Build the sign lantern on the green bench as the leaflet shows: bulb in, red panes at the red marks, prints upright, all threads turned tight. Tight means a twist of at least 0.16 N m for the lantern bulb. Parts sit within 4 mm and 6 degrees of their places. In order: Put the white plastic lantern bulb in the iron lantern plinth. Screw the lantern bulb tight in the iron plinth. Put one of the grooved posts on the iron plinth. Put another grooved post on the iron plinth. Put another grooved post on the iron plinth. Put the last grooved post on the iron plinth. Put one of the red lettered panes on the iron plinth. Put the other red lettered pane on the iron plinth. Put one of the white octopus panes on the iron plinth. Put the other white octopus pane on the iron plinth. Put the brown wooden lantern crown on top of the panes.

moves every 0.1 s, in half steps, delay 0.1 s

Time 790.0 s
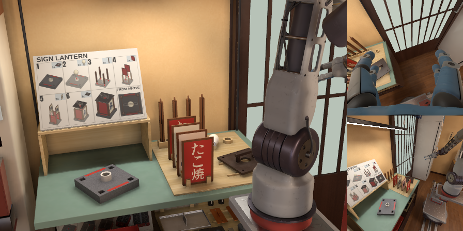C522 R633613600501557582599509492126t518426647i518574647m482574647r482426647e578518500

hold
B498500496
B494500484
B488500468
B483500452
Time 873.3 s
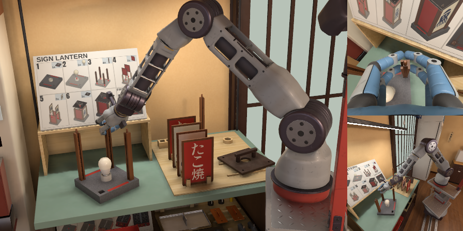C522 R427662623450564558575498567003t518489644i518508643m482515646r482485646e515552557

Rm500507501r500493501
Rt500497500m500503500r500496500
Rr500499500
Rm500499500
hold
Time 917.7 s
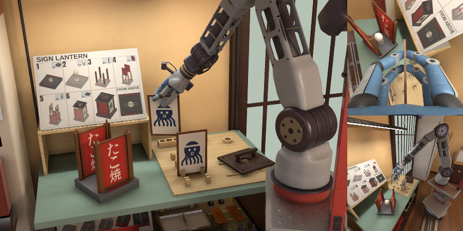C522 R478635624434571524510477597000t518493646i518507646m482507646r482493646e560526556

R415430464507528507500
R413432463504528510500
R410436460502528511500
R409438458499528510500
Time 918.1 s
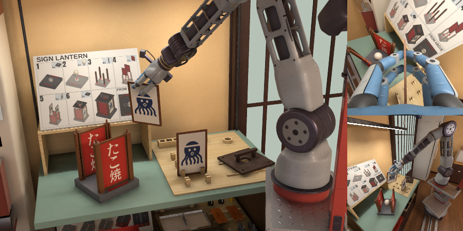C522 R460620616437566540531474591000t518493646i518507646m482507646r482493646e558522544

R407442458495528510500
R403448455492528510500
R403456452487530509500
R401464449484530508500
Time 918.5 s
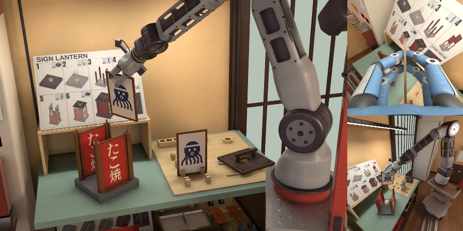C522 R441609607442564550551480584000t518493646i518507646m482507646r482493646e552523538

R402472446481528507500
R402486444478528507500
R412502444476526503500
R427516449478522500500
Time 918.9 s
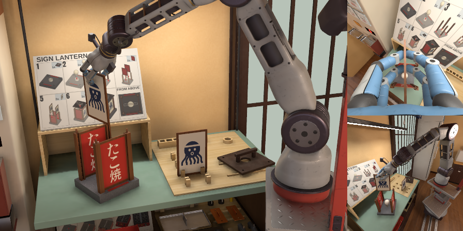C522 R421605596450570552568494573000t518493646i518507646m482507646r482493646e539528536

R456522469487512499500
R480524487
R496516498498500501500
R499510498
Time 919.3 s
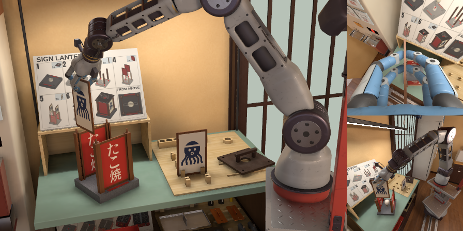C522 R413609590455574550574499568000t518493646i518507646m482507646r482493646e529534535

hold
hold
R498502501502500499500
R498506501
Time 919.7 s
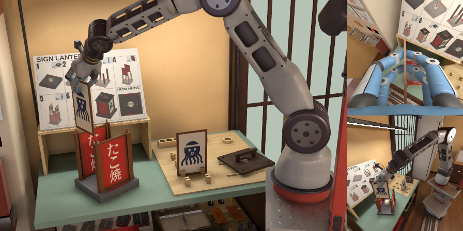C522 R413610590455574549573500568000t518493646i518507646m482507646r482493646e528534536

R498512501
R501516502
R500522500
R502524499
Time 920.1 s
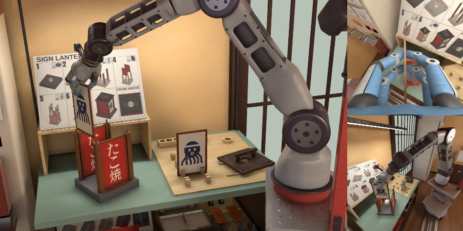C522 R413613591455574550573499568000t518493646i518507646m482507646r482493646e527535536

R502528499
R500530500
R498524501
R500514500
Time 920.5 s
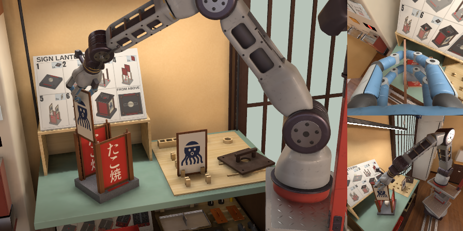C522 R413619590455574550573499568000t518493646i518507646m482507646r482493646e526536536

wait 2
R500500500
hold
R500502500
R500512500
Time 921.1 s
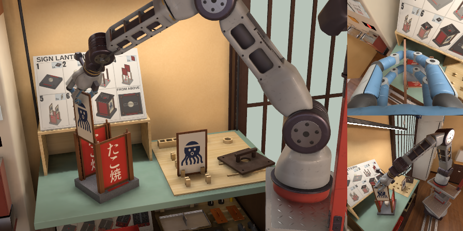C522 R413620590455574550573499568000t518493646i518507646m482507646r482493646e525536536

R500524500
R500530500
R502534499
R502558499
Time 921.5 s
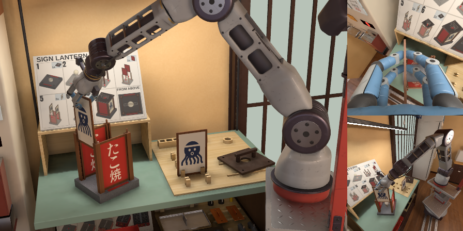C522 R413624590455574550573499568000t518493646i518507646m482507646r482493646e524537537

R500582500500498500500
R500596500
R500596500
R500592500
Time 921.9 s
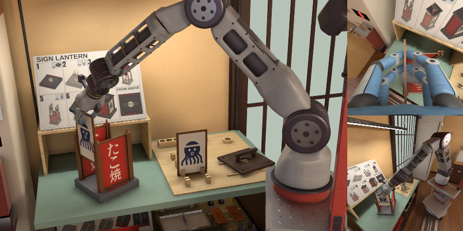C522 R413638590455574550573499568000t518493646i518507646m482507646r482493646e519542538

R500586500
R502572499i500478488m500479489r500523487
R500560500
R500540500
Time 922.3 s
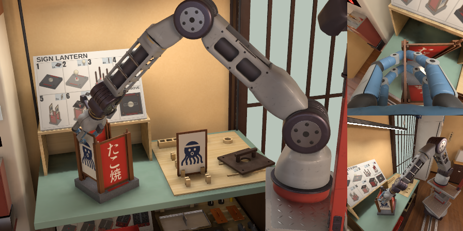C522 R413658590455574550573499568000t518493646i518507646m482507646r482493646e511549540

R500528500
R502516499
R500510500
hold
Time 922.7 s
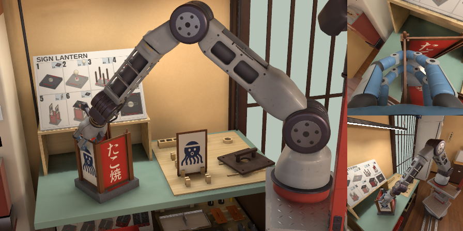C522 R413663590454574550573499568000t518493646i518507646m482507646r482493646e509552541

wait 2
Rt500511494i500483491m500484492r500517491
Rt500504499i500494498m500494498r500506498
Rt500499500i500501500m500501500r500499500
hold
Rt500499499
Ri500500499m500500499r500500499
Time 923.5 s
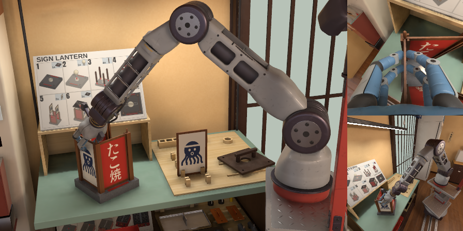C522 R413663590454574550573499568002t518492647i518509647m482509647r482491647e508552541

Rt500497500i500502500m500503500r500498500
Rt500495500i500506500m500506500r500494500
hold
Ri500503500m500503500r500497500
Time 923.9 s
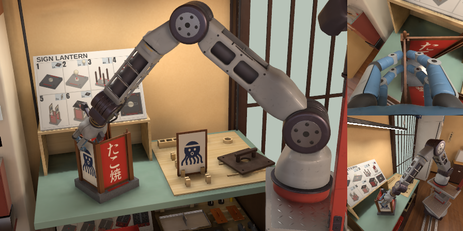C522 R413663590454574550573499568007t518488646i518511646m482512647r482489647e508552541

Rr500499500
hold
hold
R506478494t500496500i500504500m500504500r500496500
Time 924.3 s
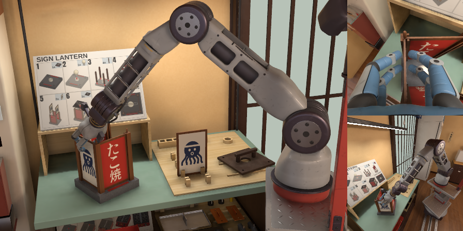C522 R413663590454574550573499568013t518486646i518514646m482514647r482486647e508552541

R513456487
R516444485
R517448489
R534452502503490498500
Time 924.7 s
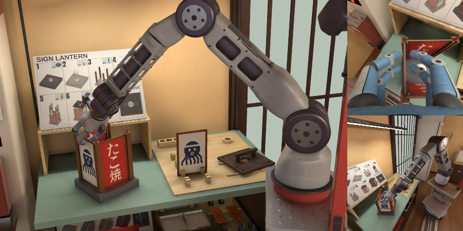C522 R416655588454574550573499568020t518482646i518518646m482518647r482482647e513548539

R555454515505478497500
R576458530506468494500
R589464536506464491500
R601472535505464490500
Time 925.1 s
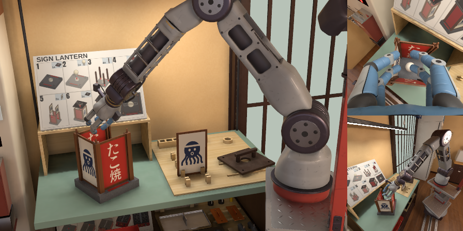C522 R425646591449573546563495578021t518482646i518518646m482518647r482482647e524538540

R605480535504464488500
R610488534502464489500
R611496536502464489500
R611502533501466487500
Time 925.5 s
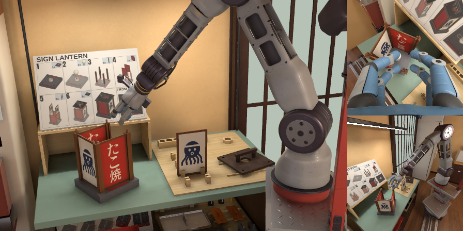C522 R449641599444576532537488592021t518482646i518518646m482518647r482482647e541529544

R612506531501468487500
R612510531499468487500
R612514531497468488500
R609518530494470487500
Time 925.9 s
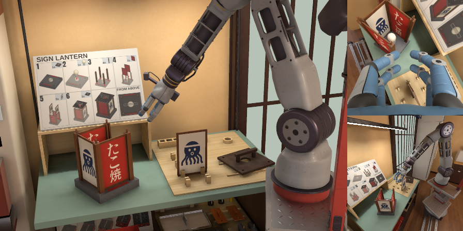C522 R472642605445581519513485598021t518482646i518518646m482518647r482482647e554524547

R610520527494470487500
R608522528492470488500
R605524528491470487500
R594528525490472488500
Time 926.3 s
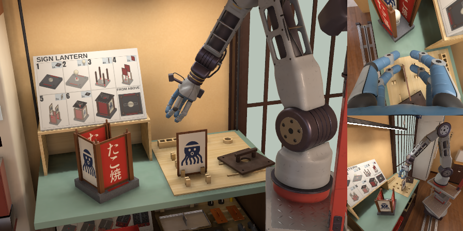C522 R495646610448586504490490599021t518482646i518518646m482518647r482482647e563524553

R579530521489476490500
R549528514491484494500
R519526507
R502516503
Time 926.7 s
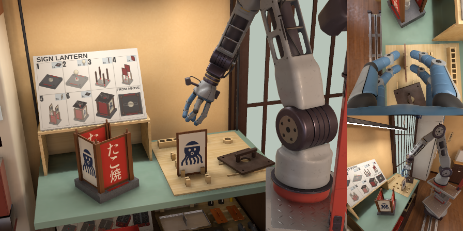C522 R509651613453588492476497597021t518482646i518518646m482518647r482482647e566526561

R500508500499500498500
hold
hold
hold
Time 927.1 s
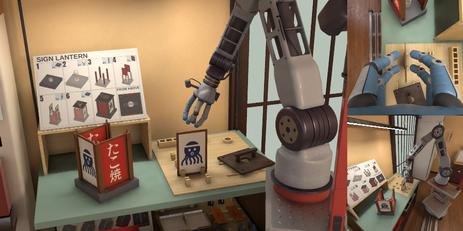C522 R509654613454588490475498597021t518482646i518518646m482518647r482482647e565527563

R496520500
R491540501
R488554500
R487554499i500499500m500498500r500502500
R487552499t500504500i500495500m500495500r500505500
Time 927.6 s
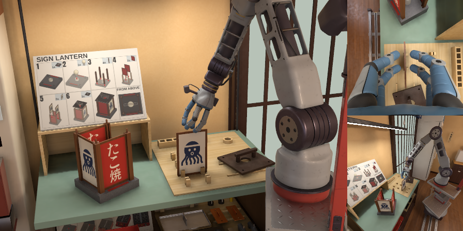C522 R508660613454588490475498597021t518482646i518518646m482518647r482482647e562530567

R489546498
R494528499i500495500m500495500r500505500
Rt500504501i500495500m500495500r500505500
Ri500495500m500495500r500505500
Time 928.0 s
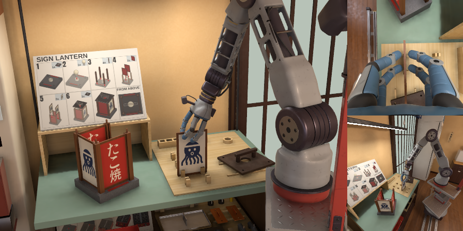C522 R505670613454589490475498597012t518485646i518514646m482514647r482486647e558535573

Rt500504500i500495500m500495500r500505500
Rt500506500i500495500m500495500r500505500
Rt500506500i500495500m500494500r500505500
Rt500501499i500499499m500498499r500502499
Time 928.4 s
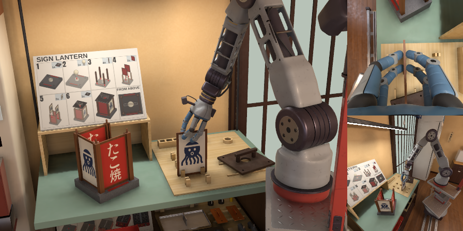C522 R505669613454588490475498597003t518490647i518509647m482509647r482491647e558535573

Rt500505497i500490495m500489495r500510495
Rt500511494i500482490m500481490r500519490
Rt500516492i500477488m500476487r500524487
Rt500515492m500477487
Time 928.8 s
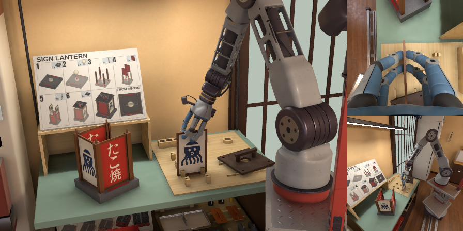C522 R505669613454588490475498597000t518492646i518507646m482507647r482492647e558535573

hold
R500496500i500479489
R500476500
R500454500
R497444499500502500500
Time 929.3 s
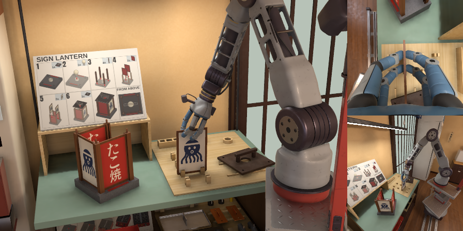C522 R505668613454588490475498597000t518492646i518507646m482507646r482493647e558534572

R491444501500506500500
R476438503500516500500
R458428508499528498500
R442420509499534498500
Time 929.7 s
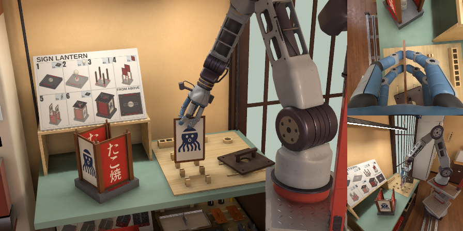C522 R503656614454588493481497598000t518492646i518507646m482507646r482493647e562529564

R432416508498538501500
R425418505498540501500
R421422506498540501500
R417426503500538500500
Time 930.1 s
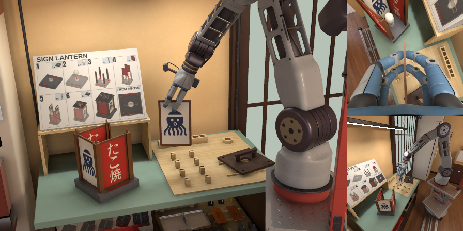C522 R488637616454589506510498599000t518492646i518507646m482507646r482493647e562524553

R415430500498538501500
R413434498498538501500
R412438497498538501500
R410442493500540500500
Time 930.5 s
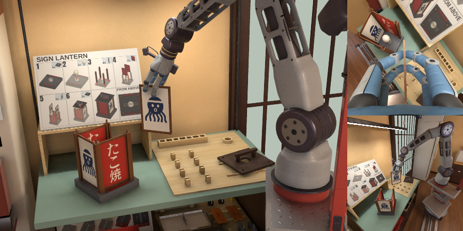C522 R470623616457589517536499593000t518492646i518507646m482507646r482493647e558523547

R406444491500540500500
R401448490498540501500
R400454488498540501500
R409464487498536501500
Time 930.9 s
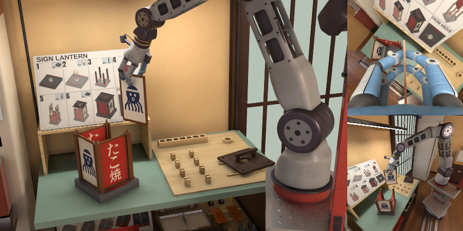C522 R451611614464589528560500580000t518492646i518507646m482507646r482493647e549526546

R421476488501530502500
R450496492501520502500
R476512496
R494512499498502501500
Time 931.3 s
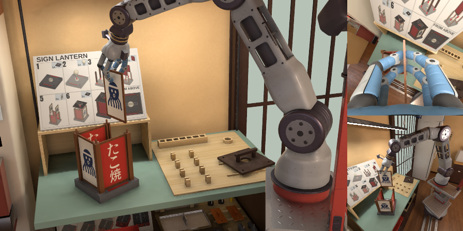C522 R437608612469589534574500567000t518492646i518507646m482507646r482493647e538531546

hold
R500502500500500500500
hold
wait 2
R501504502
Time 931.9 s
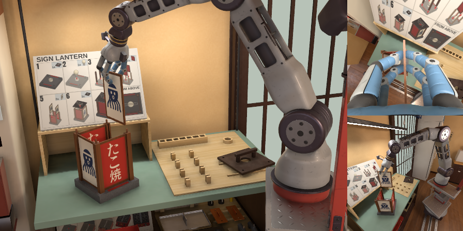C522 R437609612469589534574500567000t518492646i518507646m482507646r482493647e537532547

R501510502501500502500
R501514502
R500516500
R500520500
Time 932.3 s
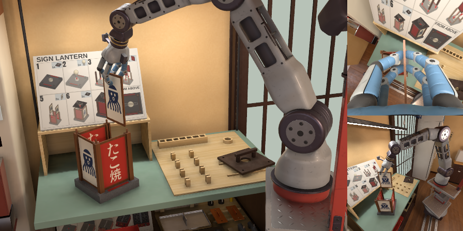C522 R437611612468589534574500567000t518492646i518507646m482507646r482493647e537532547

R500524500
R500528500
R500530500
R500522500
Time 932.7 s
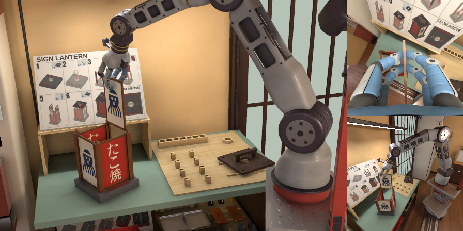C522 R437616613468589534574501567000t518492646i518507646m482507646r482493647e536533547

R502512499
R500506500
hold
hold
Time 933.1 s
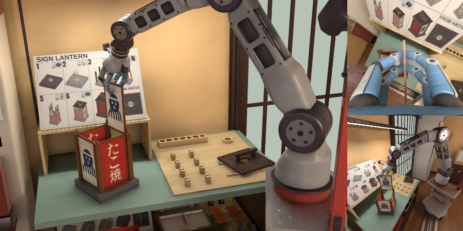C522 R437619612468589534574501567000t518492646i518507646m482507646r482493647e535533548

hold
R500512500
R500524500
R500532500499498498500
R499534498
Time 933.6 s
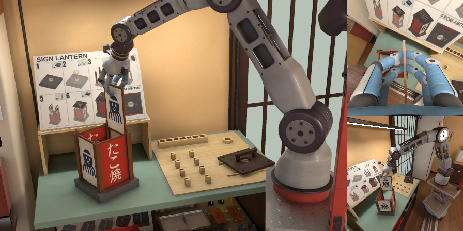C522 R437622613468589534574501567000t518492646i518507646m482507646r482493647e534534548

R499556498
R502580499
R500596500
R500596500
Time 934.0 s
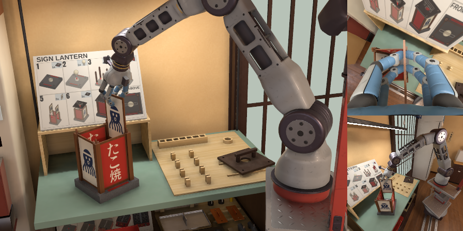C522 R437633612469589533573500568000t518492646i518507646m482507646r482493647e531536550

R500592500
R500584500
R502572499
R502560499
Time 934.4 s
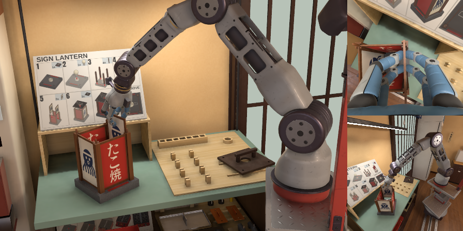C522 R437650612469589533573500568000t518492646i518507646m482507646r482493647e524542554

R500542500t500514493i500480490m500477487r500524487
R500528500
R500514500
R500510500
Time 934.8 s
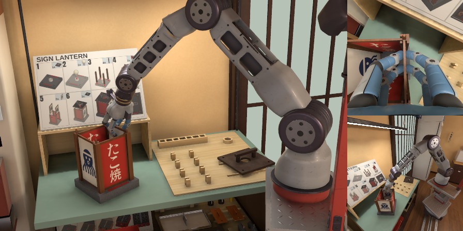C522 R437661612469589533573500568000t518492646i518507646m482507646r482493647e521546556

hold
hold
hold
R500500500t500507497i500489495m500488494r500513494
Rt500500499i500499500m500499500r500501500
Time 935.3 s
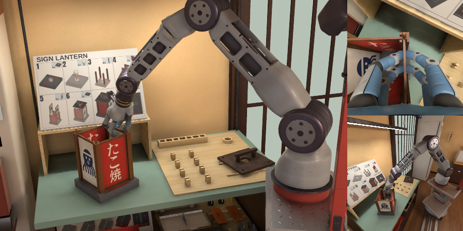C522 R437663612469589533573500568000t518492646i518507646m482507646r482493646e520547556

Rt500499500i500501500m500501500r500499500
hold
Rt500500499i500501499m500500499r500500499
Rt500499500m500501500r500499500
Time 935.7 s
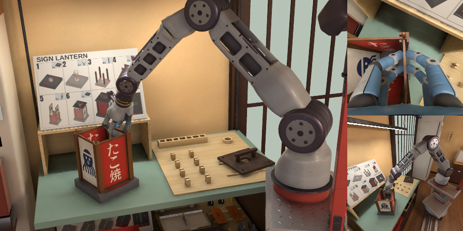C522 R437663612469589533573500568002t518490646i518509646m482509647r482491647e520547556

Rt500495500i500505500m500505500r500495500
Rt500495500i500506500m500506499r500494499
Ri500505501m500504500r500496500
Rt500499501m500502500r500498500
